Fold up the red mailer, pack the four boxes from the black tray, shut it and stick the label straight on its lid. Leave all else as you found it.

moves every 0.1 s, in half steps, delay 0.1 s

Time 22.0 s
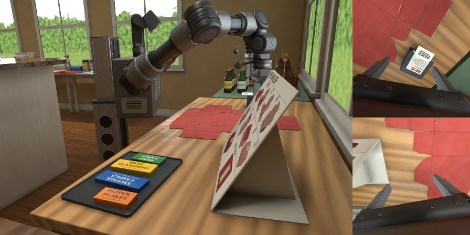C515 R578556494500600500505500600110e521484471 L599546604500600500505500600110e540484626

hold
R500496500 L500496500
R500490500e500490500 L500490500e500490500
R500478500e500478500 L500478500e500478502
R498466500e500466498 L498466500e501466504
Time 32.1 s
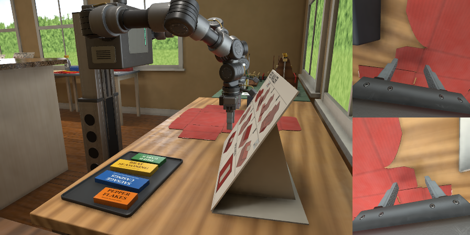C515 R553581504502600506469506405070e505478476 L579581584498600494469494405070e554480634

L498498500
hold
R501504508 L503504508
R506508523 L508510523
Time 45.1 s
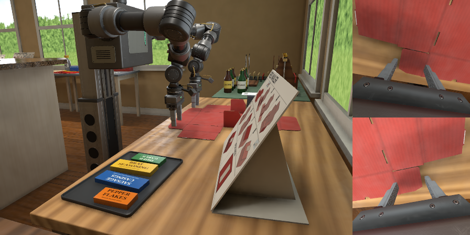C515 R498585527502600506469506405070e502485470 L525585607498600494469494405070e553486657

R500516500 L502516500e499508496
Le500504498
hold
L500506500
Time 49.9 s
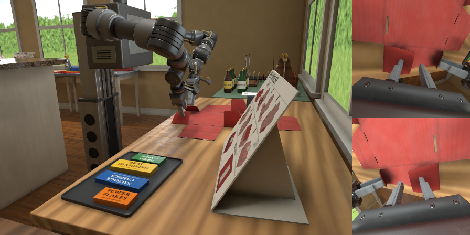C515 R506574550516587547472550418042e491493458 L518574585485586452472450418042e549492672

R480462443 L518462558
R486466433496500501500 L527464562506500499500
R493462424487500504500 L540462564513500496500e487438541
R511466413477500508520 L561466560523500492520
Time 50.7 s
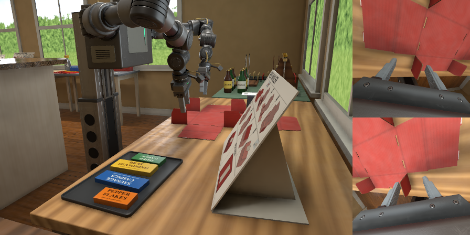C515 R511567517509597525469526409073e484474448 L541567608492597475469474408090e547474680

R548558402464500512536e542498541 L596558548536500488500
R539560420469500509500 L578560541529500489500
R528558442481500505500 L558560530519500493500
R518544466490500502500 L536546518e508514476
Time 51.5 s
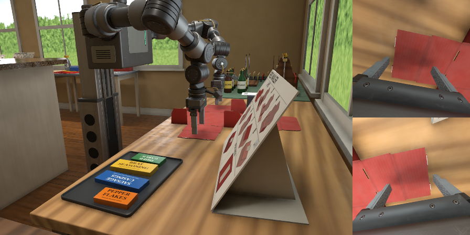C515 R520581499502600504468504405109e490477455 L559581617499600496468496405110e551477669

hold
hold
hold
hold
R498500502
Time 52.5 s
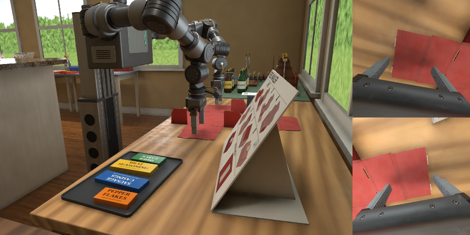C515 R520581499502600504468504405109e490478455 L559581617499600496468496405110e551478669

R502534500 L502538502
R502524500 L502526500
R501512504 L499512496
R499506506 L495504493
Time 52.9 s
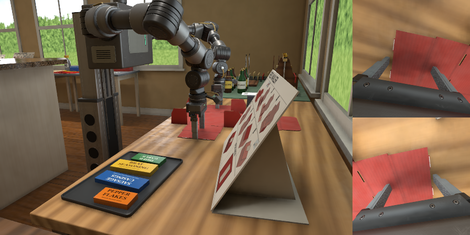C515 R520587499502600504468504405109e491482456 L560587617499600496469496405110e551482668

R502500510 L494504489
R504502511 L494504487
R504502510
R503500506 L496502490498500500500
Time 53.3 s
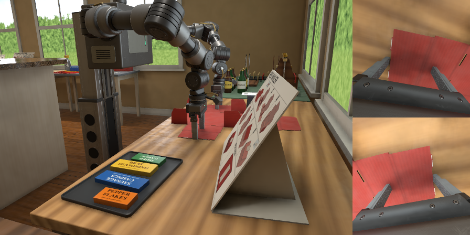C515 R520588501501600503468504405110e492482457 L559588616499600497468497405110e552482666

R503496504500500500500 L497498492500500500500
R503490504496500503500 L497492492502500500500
R503482508492500503500 L497484492508500499500
R504476510487500504500 L496476490511502496500
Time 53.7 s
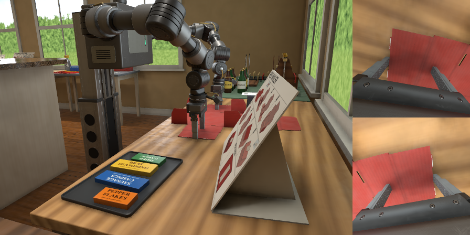C515 R520587501500600500468500405110e494481459 L559587615500600500468500405110e552481663

R504470513483500505500 L496470487515502495500
R505468519483500505500 L495468481517500493500
R508470523483500505500 L494470475519500493500
R508474525483500505500 L491472473517500493500
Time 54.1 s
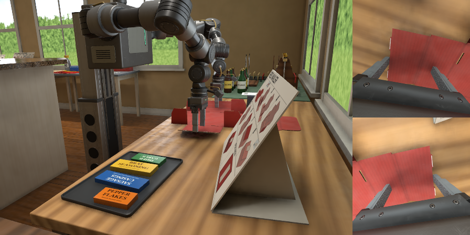C515 R521581502496599488468487406110e501476469 L558581614504599512469513406110e554476652

R508484521489500504500 L494482479510500496500
R504494513 L496494487
R503500508
hold
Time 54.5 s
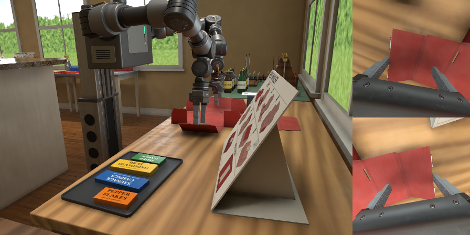C515 R522578504493598479468478408110e505474475 L558578612507598520469522407110e554475646

hold
R507490515508500497500 L495490483494502503500
R508478525510500496500 L491478473490502504500
R512472534511500496500 L488472464489500504500
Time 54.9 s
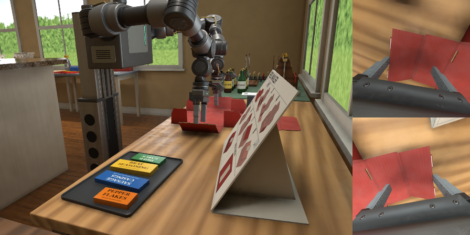C515 R522576506494598481468480407110e505473475 L557576610506598519469520407110e554473646

R512474536513498496500 L487474462487500504500
R513478538513498496500e498480498 L487478460487500504500
R512482536513500496500 L487484462487500504500
R511490527 L491490473
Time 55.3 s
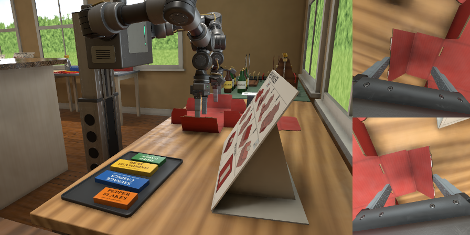C515 R524570512496599487468487406110e505469476 L555571603505599513469514406110e554470646

R504498510 L496500490492502503500
R496506487506500499500 L504506511492500503500
R491506471508500499500 L509508527492500503500e498500547
R491492469510500496500 L511492529490500504500e496488556
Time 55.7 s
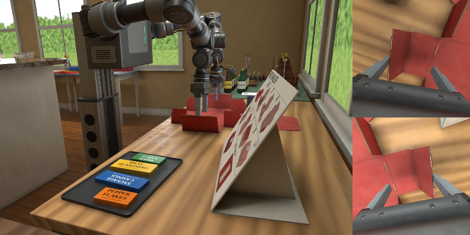C515 R524571511497600491468490406109e503469472 L555571605503599510468510406110e554470650

R494472479510500496497 L504470522490498504500
R504466511508508497500 L483462507492482501500
R518476546506520497481 L460470495494462499494
R529496574506544497500 L447488485496440499500
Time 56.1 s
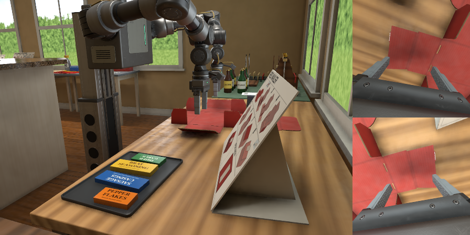C515 R524565512499600496462496407092e500467469 L553565607502600504480505402110e553467657

R537512585508566497483 L442500484496424499487
R538520589508578497500 L440508482498414498500e504512479
R538518589510582496484 L440506480498412498500e503510473
R536518591510582498500 L436506481498412498500e505512473
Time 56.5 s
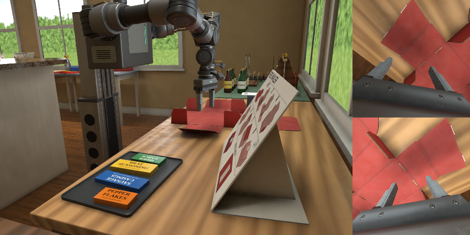C515 R532568529500600501423501436061e507473480 L541565603501600503534502406097e553469653

R536518591512584500500 L434506481496410501500e503516471
R539518593512582500500 L436506483496410501500
R538520591513582502500 L438508482496412501500
R536524587511582502500 L440506482498424500500
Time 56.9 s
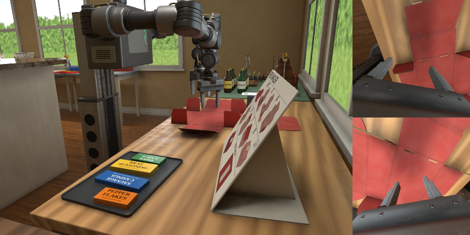C515 R539572548502600508401503488060e512482492 L529567600501600501582500442097e554472647

R532530578511576504500 L444506483498438502500
R521542553509558503500e505544540 L463502488498464500500
R510550525506538501500e499540518
R501538506504518499500 L498500498500498500500
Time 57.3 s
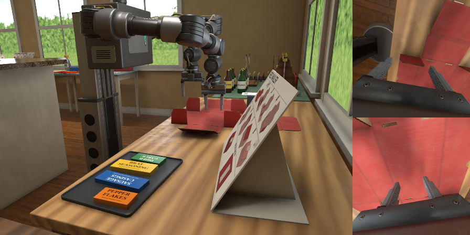C515 R544580559504599512404500529060e513490501 L521567597501600500595499468097e554474641

R500516500502506500500
hold
hold
hold
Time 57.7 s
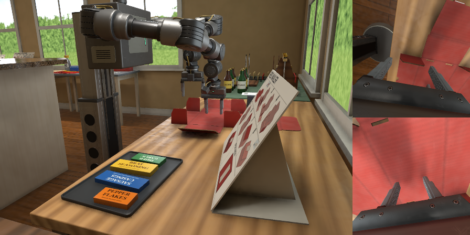C515 R544582559505599513405500532060e513492500 L521567597500600500595499468097e554474641

hold
hold
L498500500
hold
L498500500
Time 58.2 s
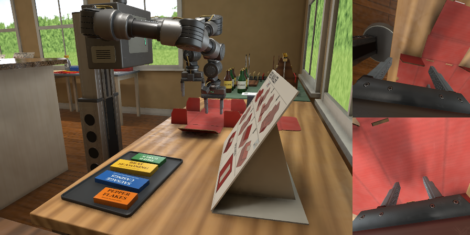C515 R544582559505599513405500532060e513492500 L521567597500600500595499468097e554474641

hold
hold
R500516498 L500524498
R498532498 L499550496
R498536498 L503568495e499556494
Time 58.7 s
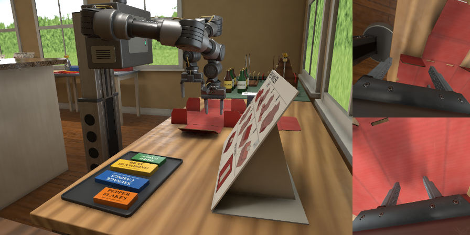C515 R544585559505599513405500532060e513494501 L521572597500600500595500468097e554479641

R500526498 L509562494e498550498
R500520500 L515540495e498528502
R500520500 L519512495
R500522500 L523488492
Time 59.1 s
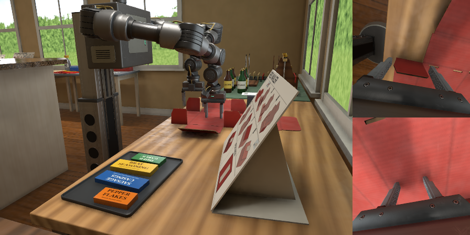C515 R544587559505599513405500532060e512496501 L523580596501600500595499468097e554485640

L523478492
L525472490
L529470489
L536468486
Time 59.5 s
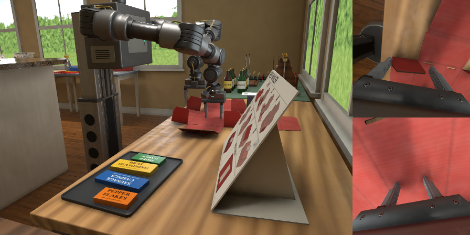C515 R544587559505599513405500532060e512496501 L526575595500600500595500468098e554480641

L542468483
L549470481
L553474479
L557482478
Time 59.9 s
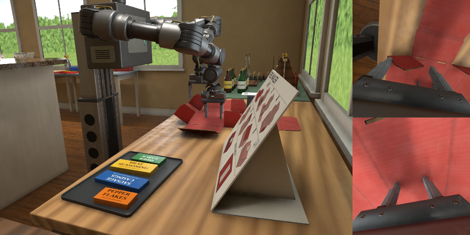C515 R544587559505599513405500532060e512496501 L533569592499600500595501468098e554475642

R500516500 L559490479
R500490500 L562500481
R498458500500500502519 L560506481
R494418503503500506500 L558514482
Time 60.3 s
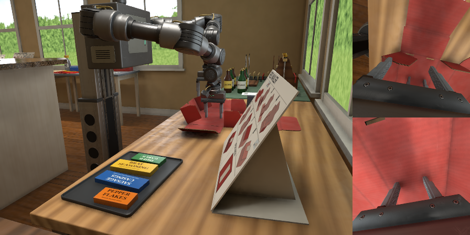C515 R544584559504599513405500532060e513494501 L544567588498600500595502468097e554473642

R485396505504498510500e505428485 L550518483
R470394511e504414487 L530516489
R454406516e504416489 L513512496e499502492
R435444522e501436492
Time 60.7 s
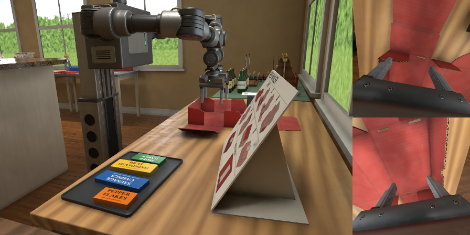C515 R538565561500599515405496531079e513479498 L551568586499600501595501468097e554474640

R427492523e500472502
R448550517e504524510 L502508500
R479590508e502570510
R502614500
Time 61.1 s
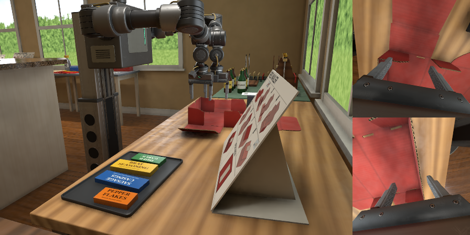C515 R528571564500599514405496531079e514481499 L551568586499600500595501468096e554473640

R511608496
R511578496
R508546499 L502506500
R504524499 L502494500
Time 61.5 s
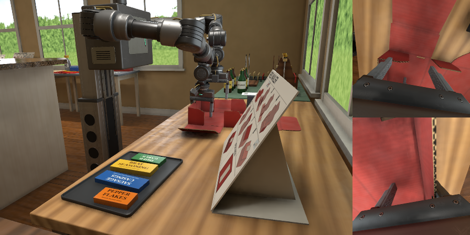C515 R530587563500599514405495531079e513493500 L551568586499600500595501468097e554473640

R502522500 L508482497
R502522500 L538484487
L571496477
L592504472e498498468
